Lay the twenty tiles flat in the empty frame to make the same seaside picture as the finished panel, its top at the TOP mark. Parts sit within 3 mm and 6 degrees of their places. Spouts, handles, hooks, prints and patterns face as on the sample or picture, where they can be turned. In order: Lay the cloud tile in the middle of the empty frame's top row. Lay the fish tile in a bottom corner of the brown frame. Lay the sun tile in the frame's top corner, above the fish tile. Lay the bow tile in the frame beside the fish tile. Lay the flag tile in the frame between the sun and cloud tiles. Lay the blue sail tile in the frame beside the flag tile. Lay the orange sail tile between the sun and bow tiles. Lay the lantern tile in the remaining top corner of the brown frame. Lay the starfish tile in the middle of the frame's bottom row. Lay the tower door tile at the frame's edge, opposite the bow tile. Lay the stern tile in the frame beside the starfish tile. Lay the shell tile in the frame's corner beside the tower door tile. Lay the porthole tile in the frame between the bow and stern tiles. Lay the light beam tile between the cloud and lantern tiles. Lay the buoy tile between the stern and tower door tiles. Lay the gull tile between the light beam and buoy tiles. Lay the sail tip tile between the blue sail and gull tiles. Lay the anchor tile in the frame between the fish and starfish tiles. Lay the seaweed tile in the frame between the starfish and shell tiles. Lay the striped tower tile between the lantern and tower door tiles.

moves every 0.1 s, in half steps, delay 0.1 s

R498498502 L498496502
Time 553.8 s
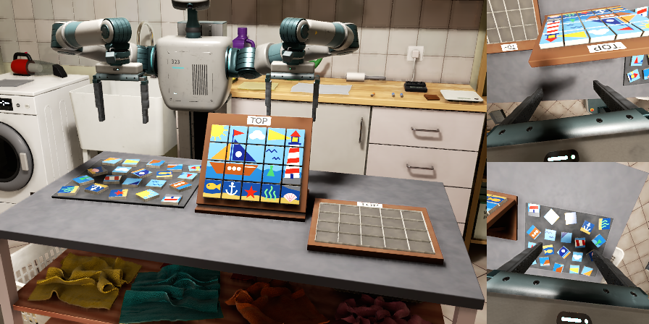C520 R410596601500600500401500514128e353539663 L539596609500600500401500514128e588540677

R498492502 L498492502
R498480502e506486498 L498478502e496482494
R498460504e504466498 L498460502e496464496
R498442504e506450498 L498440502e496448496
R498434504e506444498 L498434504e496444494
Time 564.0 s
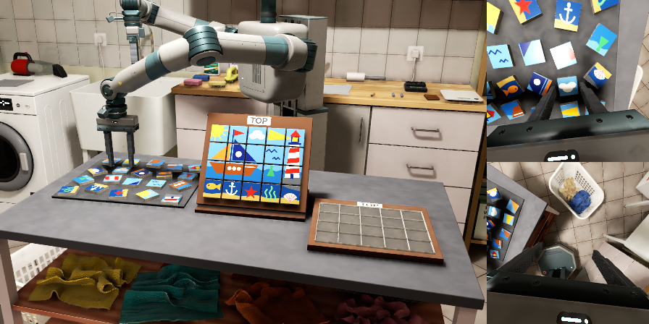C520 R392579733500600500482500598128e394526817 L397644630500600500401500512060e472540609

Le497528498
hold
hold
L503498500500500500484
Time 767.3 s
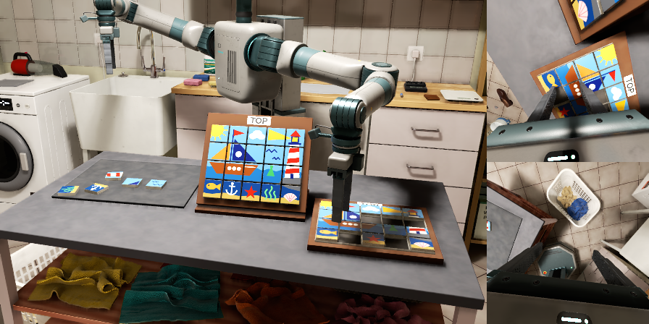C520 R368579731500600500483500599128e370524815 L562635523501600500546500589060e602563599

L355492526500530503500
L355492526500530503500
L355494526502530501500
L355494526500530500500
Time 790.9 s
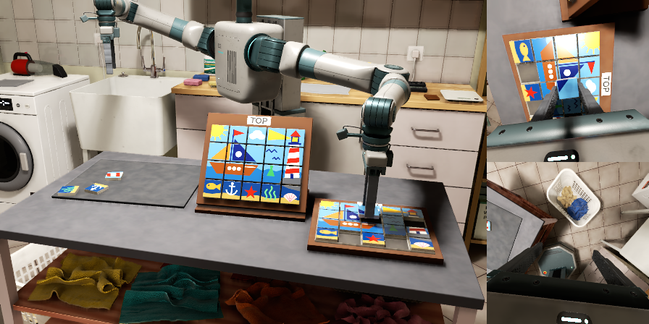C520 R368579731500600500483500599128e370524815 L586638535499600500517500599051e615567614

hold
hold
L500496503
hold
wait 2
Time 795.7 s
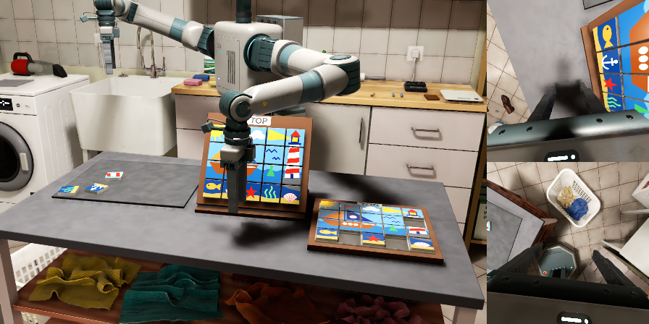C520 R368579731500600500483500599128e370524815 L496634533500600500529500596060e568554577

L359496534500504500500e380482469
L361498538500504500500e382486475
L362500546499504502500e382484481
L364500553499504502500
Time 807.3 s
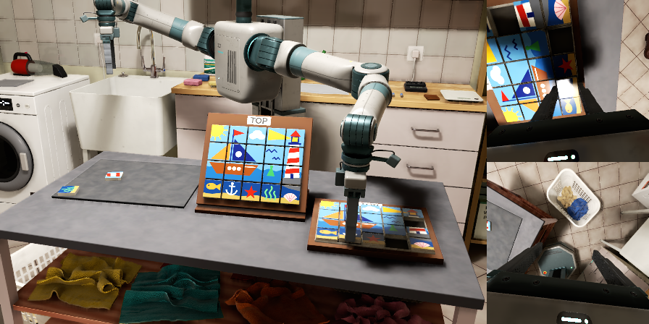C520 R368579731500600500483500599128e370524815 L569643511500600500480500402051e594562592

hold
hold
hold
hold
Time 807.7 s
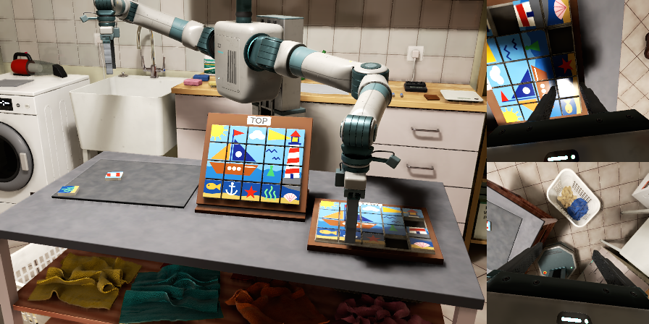C520 R368579731500600500483500599128e370524815 L569643511500600500480500402060e593562592

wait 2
L500484503
L498470503
L475464509500504500500
L450466519500510500500
L416472525500516500500
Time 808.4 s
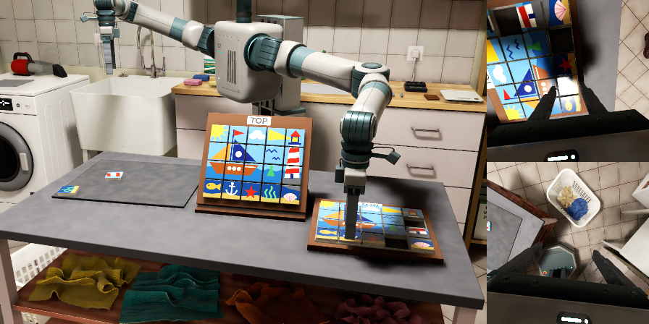C520 R368579731500600500483500599128e370524815 L569641511500600500480500402060e594562592

L394478534500520500500
L376482537500522500500
L368486541500524500500
L364488540502524501500
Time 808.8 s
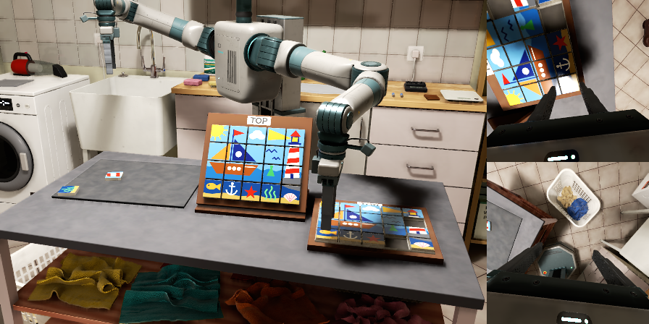C520 R368579731500600500483500599128e370524815 L553636515501600499470500404060e592561591

L363490542502524501500
L363490542502524501500
L361490543502524501500
L361492543502524501500
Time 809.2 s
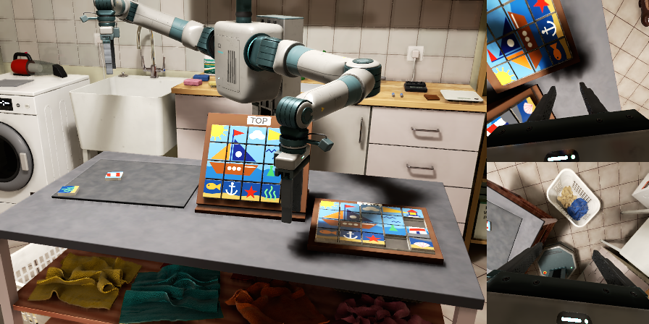C520 R368579731500600500483500599128e370524815 L533635521501600500459500409060e585558586

L363494542499524502500
L361494541499524502500
L361494541499524502500
Re500500497 L361494543502524501500e403472462
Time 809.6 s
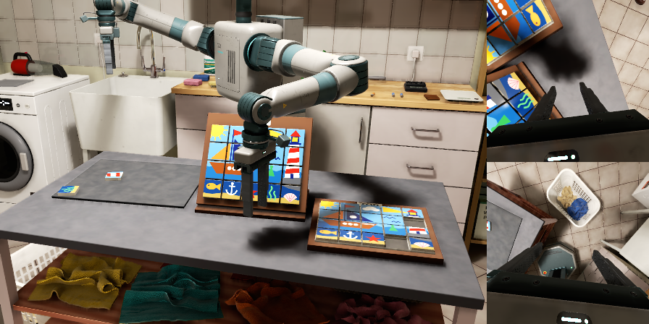C520 R368579731500600500483500599128e370524815 L508634528501600499446500416060e574555580

L361494543502524501500
L363494545500524500500
L363494545500524500500
L364498546499524502500
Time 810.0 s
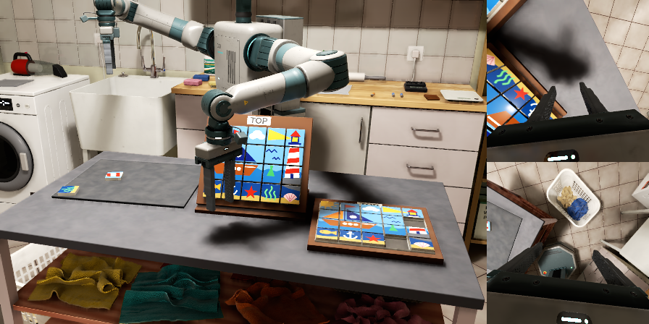C520 R368579731500600500483500599128e370523815 L485634534501600500435500424060e559551574

L363498547500524503500
L365498551500524503500e382482485
L364498553502524501500
L365498554500524500500
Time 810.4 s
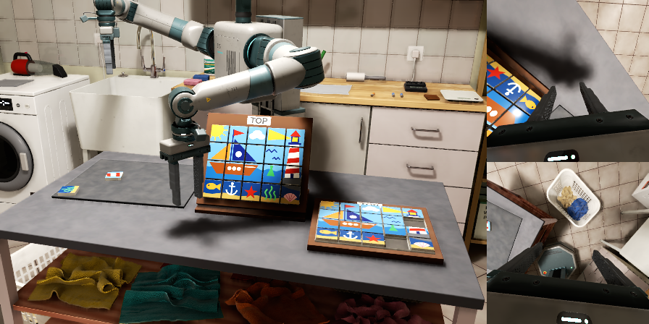C520 R368579731500600500483500599128e370523815 L462634542500600500425500434060e541548570

L369500557500524500500
L369500560499524502500
L369500562499524502500e375496513
L371500564499524502500e373496519
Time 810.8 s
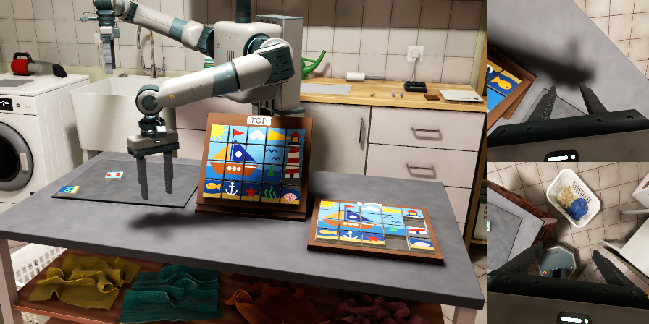C520 R368579731500600500483500599128e370523815 L440634550501600500417501445060e521546570

L371500566499524502500
L373502568499524502500
L373502568500524500500
L373504568500524500500
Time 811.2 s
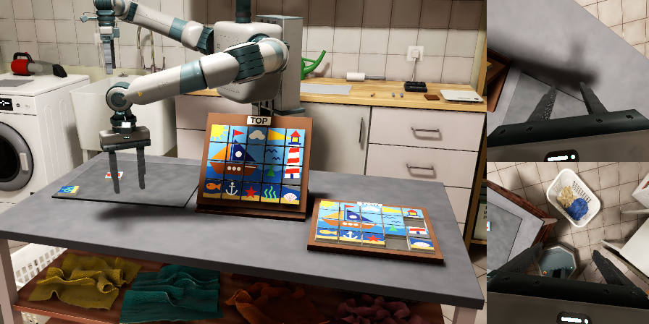C520 R368579731500600500483500599128e370523815 L419635561500600500410500456060e501546573

L373504568502524501500e371512554
L374506566500524503500
L372506565499524502500
L372508565499524502500
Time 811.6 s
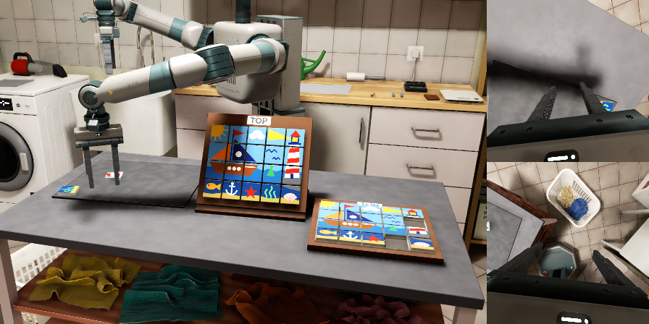C520 R367579731500600500483500599128e370524815 L398636571501600500405501469060e480548581

L375512564499524502500
L387514559499524502500
L403516551499524502500
L429516538499520502500
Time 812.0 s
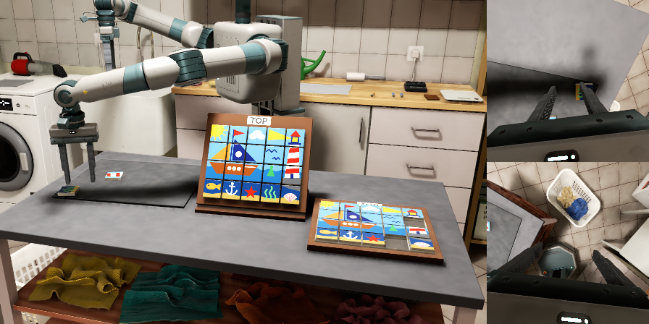C520 R367579731500600500483500599128e370524815 L377638581501600500402501482060e460553594

L452518526499516502500
L474512513
hold
hold
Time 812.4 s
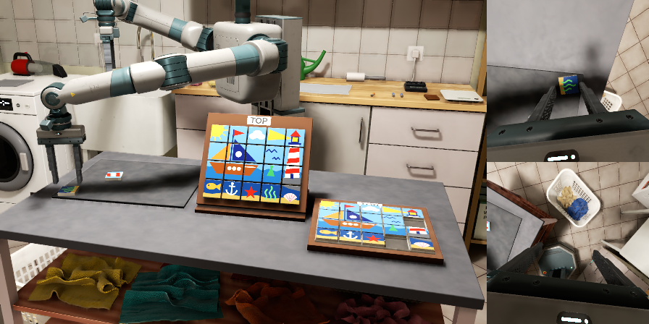C520 R367579731500600500483500598128e370524815 L367641587500600500400500492060e449558604

L503498500
hold
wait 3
L507498498
hold
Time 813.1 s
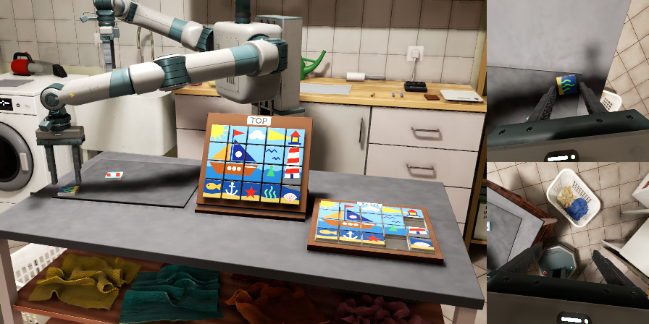C520 R367579731500600500483500599128e370524815 L366641587500600499400500493060e449558605

hold
hold
L504498501
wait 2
L506508499
L506518499
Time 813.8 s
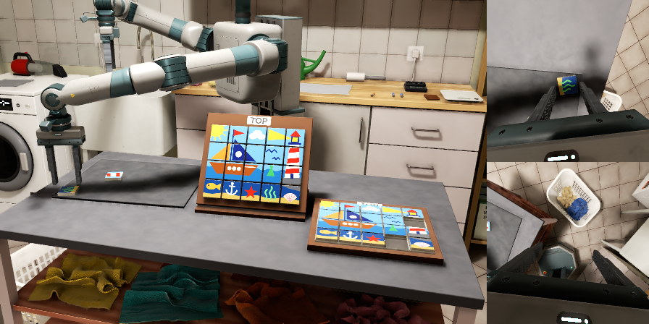C520 R367579731500600500483500599128e370524815 L366641586500600499400500493060e449558604

L506526499e490520513
L504526501e489514514
L504520501e490514513
L504514501e491514511
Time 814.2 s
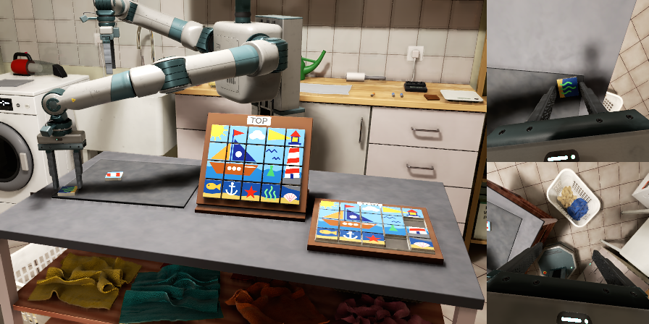C520 R367579731500600500483500598128e370523815 L367645586500600499400500493060e449560605

hold
hold
L504500501
L504500501500502500484
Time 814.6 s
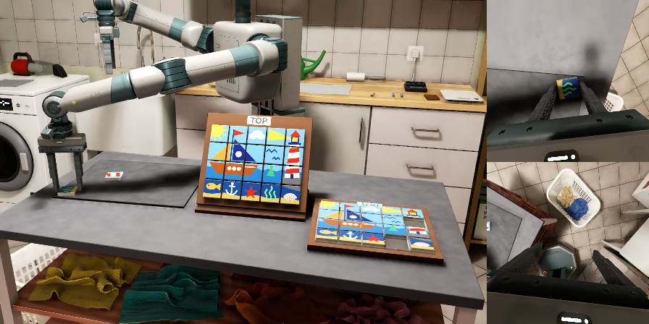C520 R367579731500600500483500599128e370523815 L367647586500600499400500493060e449561605

hold
L503498500
hold
hold
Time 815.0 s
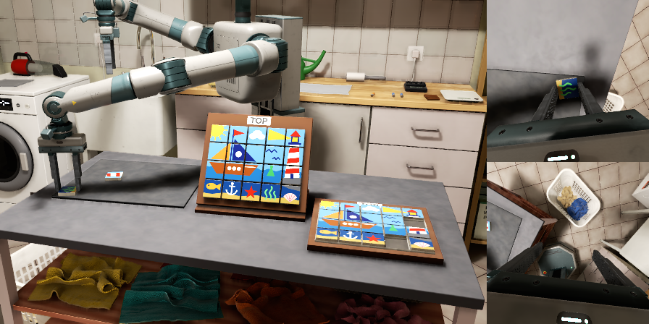C520 R367579731500600500483500599128e370523815 L367647586500600499400500494051e449561605

hold
L503482502500500500504
L507468501
L526456490502504501500
L553458478502512501500
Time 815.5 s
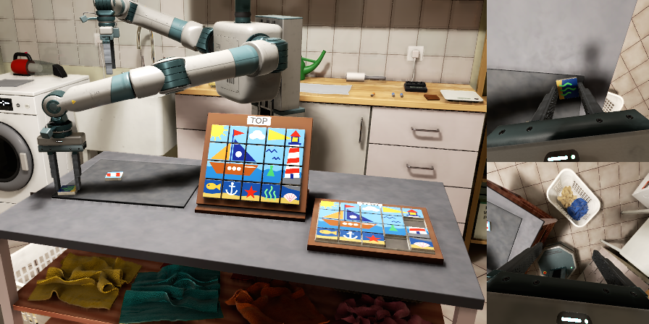C520 R367579731500600500483500599128e370523815 L367645586500600499400500494051e449560605

L584466462502520501500
L605472451500526500500e596468418
Re495508493 L621480443501528498500e609470418
L628482441501530498500e614470424
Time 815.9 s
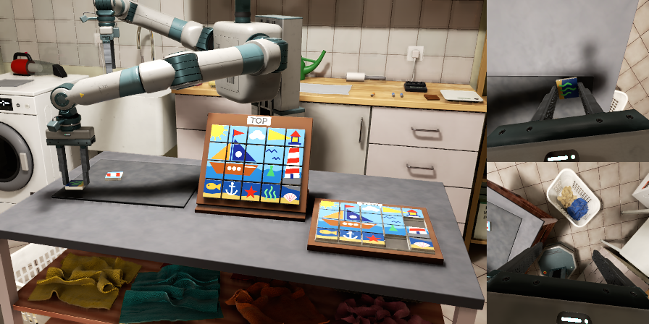C520 R367579731500600500483500598128e370523815 L377640581499600499400499503051e461554593

L634486440501530498500
L634486437501530498500
L636488437501530498500
L635490436501530498500
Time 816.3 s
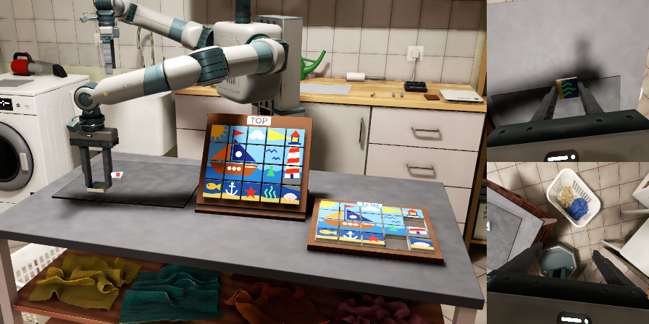C520 R367579731501600500483500599128e370524815 L398637571499600499402500520051e481549580

L634492437500530500500e622498459
L634492437500530500500e618498466
L634492437500530500500e618494473
L634492437501530498500
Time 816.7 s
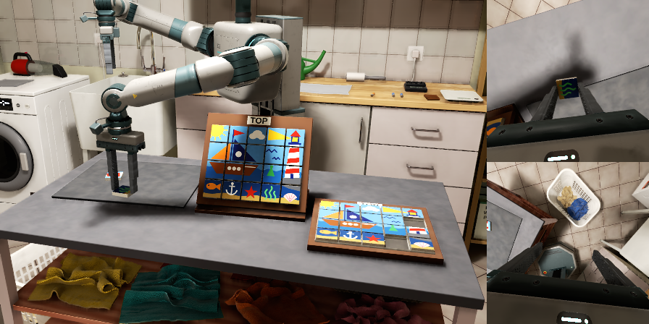C520 R368579731500600500483500599128e370524815 L420636561499600500407499536051e503548573

L634494437501530498500
L634494440501530498500
L636494441500530500500
L636494444498530499500
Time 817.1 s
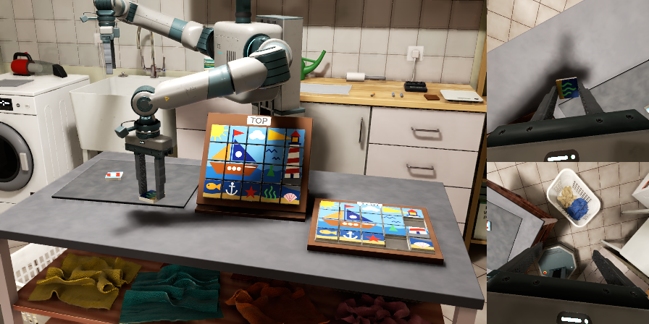C520 R368579731500600500483500599128e370524815 L441635550499600500414499552051e523549570

L638494448498530499500e612506507
L638494451498530499500e608504512
L638496454500530500500
L640496455500530500500
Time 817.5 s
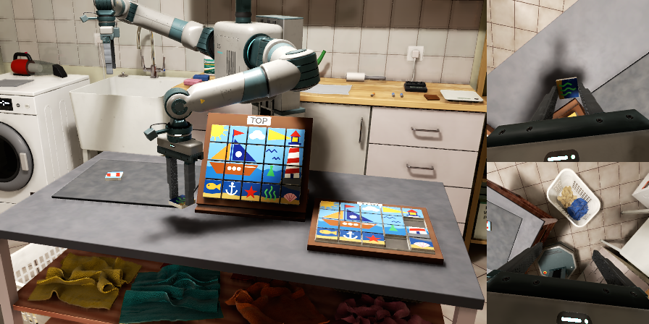C520 R368579731500600500483500599128e370524815 L464635541499600500425500566051e542550570

L640496458501532498500
L642496459500530497500
L642496462498530499500
L643498465498530499500
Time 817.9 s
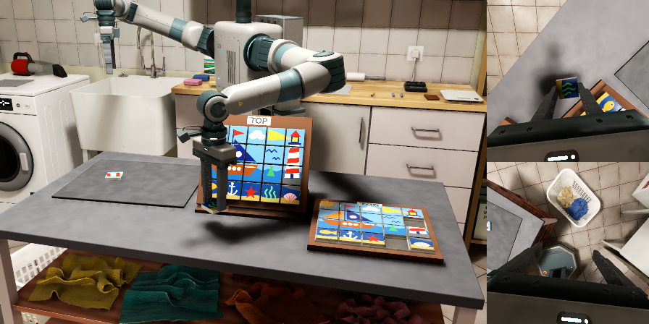C520 R368579731500600500483500599128e370524815 L486635534499600500437499578051e560553574

L643496465500530500500
L643498465500530500500
L643498465500530500500
L643498465498530499500
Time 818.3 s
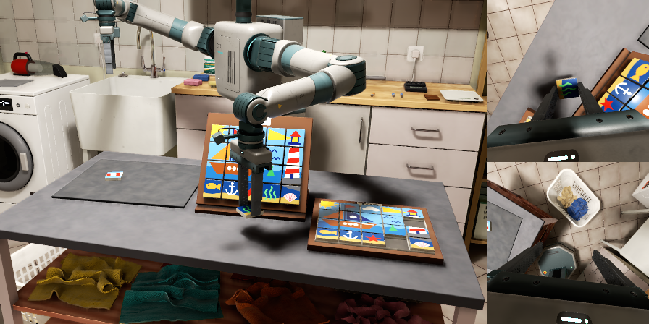C520 R368579731500600500483500599128e370524815 L510635527499600500451499587051e576556580

L643498468498532499500
L643498468498532499500e552516534
L643498468498530499500e550520534
L641500466498530499500
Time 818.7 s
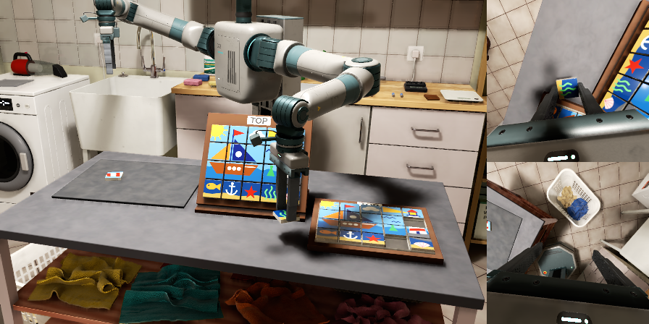C520 R368579731500600500483500598128e370524815 L533635521499600500468499595051e587558587

L643502465498530499500
L643502465498530499500
L644502466498530499500
L643502468498530499500
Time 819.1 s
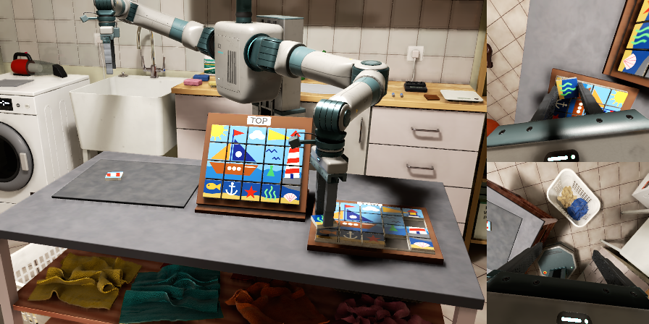C520 R368579731500600500483500599128e370524815 L556635515499600500484500599051e594560592

L644502466498532499500
L640504465498532499500
L627506468498530499500
L611508473500530497500
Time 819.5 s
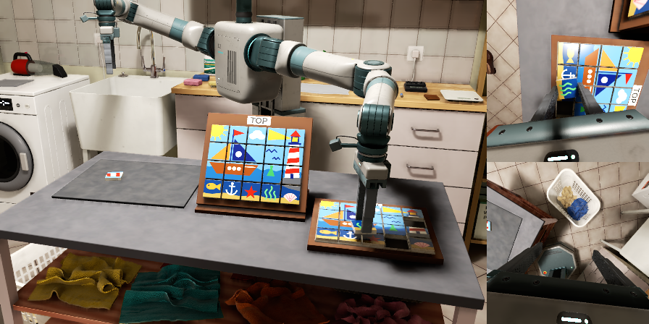C520 R368579731500600500483500599128e370524815 L579636510499600501502499600051e595560593

L585508480500526497500
L560508486498520499500
L533504493498512499500
L515500497498506499500
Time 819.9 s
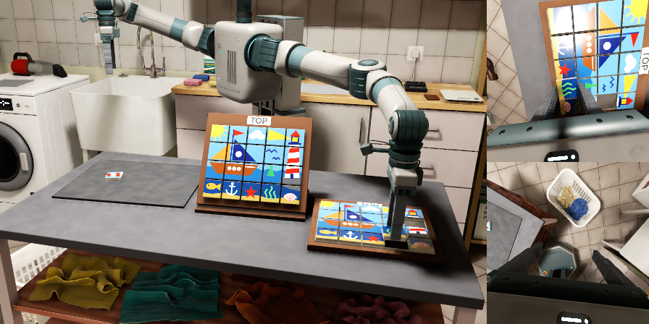C520 R368579731500600500483500599128e370524815 L595638506499600501516499599051e591560589

hold
hold
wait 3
L498496506
L497498508
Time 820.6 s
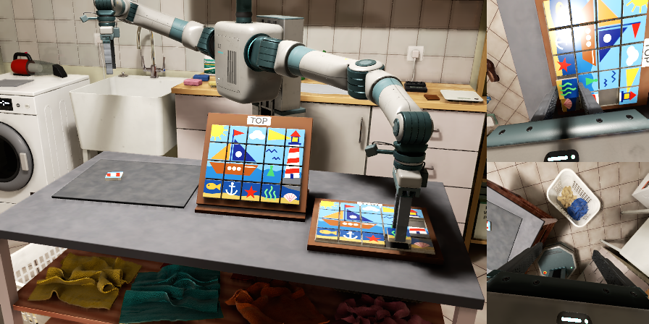C520 R368579731500600500483500599128e370524815 L597639505500600500519500598051e589560589

L497498508
hold
hold
hold
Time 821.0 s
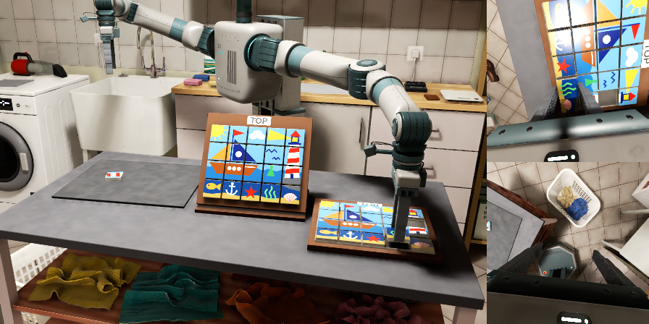C520 R368579731500600500483500599128e370524815 L596639505500600500519500598051e590560589

L500502503
L502506501
L502512501
L500512500
L500510503
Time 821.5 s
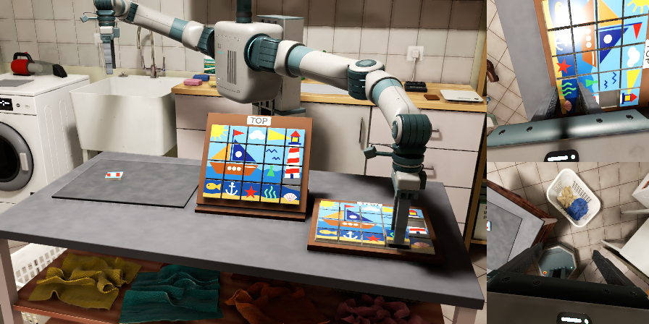C520 R368579731500600500483500599128e370524815 L597641505500600500519500598051e590560589

L500508503500502500500
L500506503
L500502503500502500510
L499500502500500500509
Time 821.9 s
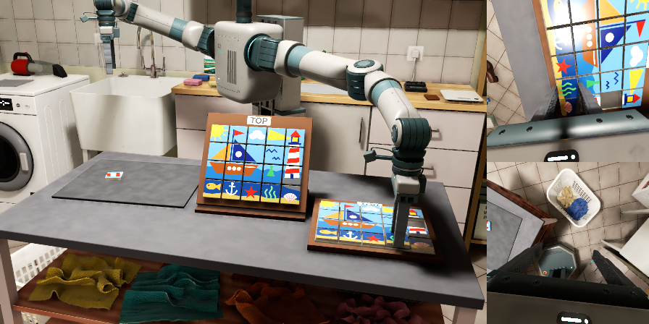C520 R368579731500600500483500599128e370524815 L597643505500600501520499598051e589560588

hold
hold
hold
hold
L502482504
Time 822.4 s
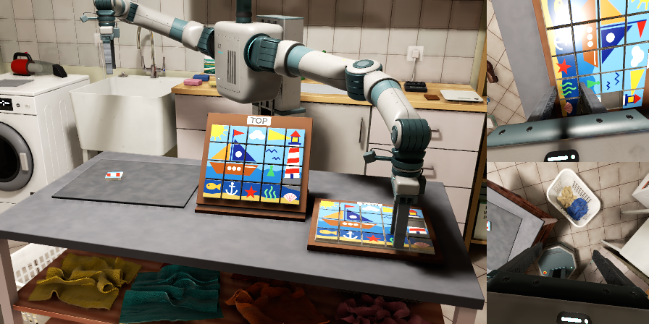C520 R368579731500600500483500599128e370524815 L596643505500600501520499598060e588560588

L496470505e510506510
L473464512500494500500
L444466519500486500500
L412472527500478500500
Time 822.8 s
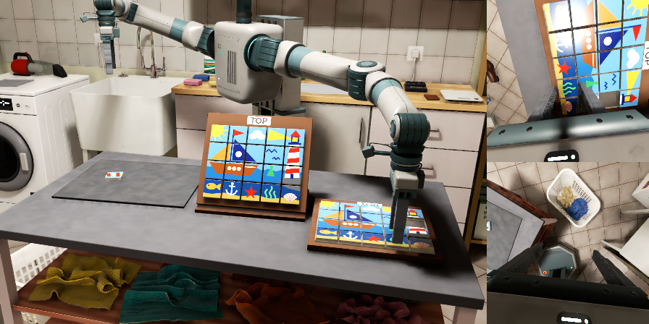C520 R368579731500600500483500599128e370525815 L594639506500600501518499598060e590560589

L388478532500474500500
L371482538500470500500
L359486539499468502500
L355488541499468502500
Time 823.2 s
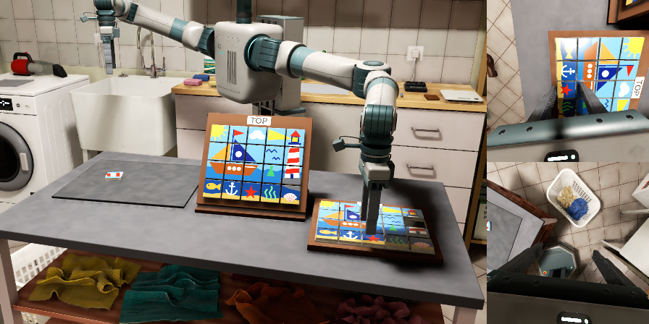C520 R368579731500600500483500599128e370525815 L576636510500600500504500600060e595561593

L354490543500468503500
L354492543502468501500
L353492542502466501500
L351492540502466501500
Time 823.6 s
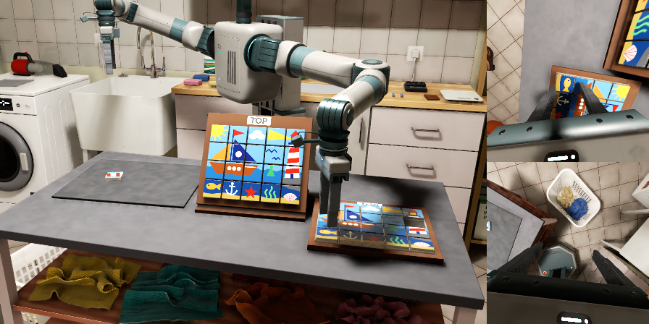C520 R368579731500600500483500599128e370525815 L553635517500600500485500599060e594560592

L353492541502468501500
L353494541500468503500
L354494540500468503500
L355496541499468502500
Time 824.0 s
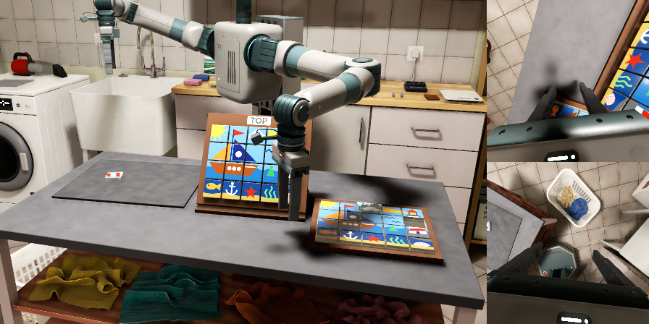C520 R368579731500600500483500599128e370525815 L528634523500600500467500594060e586558586

L354496543500468500500
L354496543500468500500e412482456
Re498500499 L353496544502468501500e405476458
L354496546502468501500
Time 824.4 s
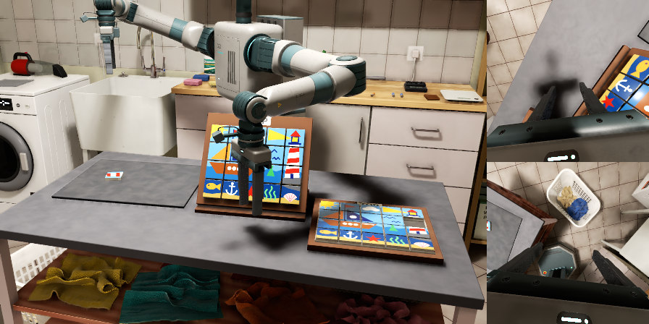C520 R368579731500600500483500599128e370524815 L504634529501600500451501587060e574556580

L356496547500468503500
L358494551499466502500
L360496558499466502500
L362498565500468500500e391480477
